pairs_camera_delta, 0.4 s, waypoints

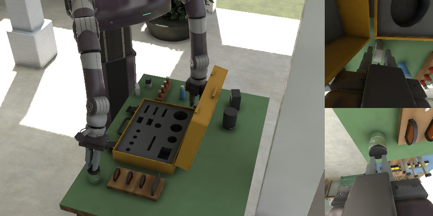R -251 206 1468, -14 95 27, 95 20 -24, 16. L 149 -17 1790, 1 77 64, -89 -29 35, 32. Base. Camera 1177, 0 -77 -64

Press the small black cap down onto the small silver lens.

R: position x=+0 y=+10 z=+6 rotation rx=+0.5 ry=+0.7 rz=+0.1 | L: position x=+0 y=+0 z=+0 rotation rx=+0.0 ry=-0.4 rz=+0.3 grip=-1 | base forward=+0 left=+0 turn_left=+0.0
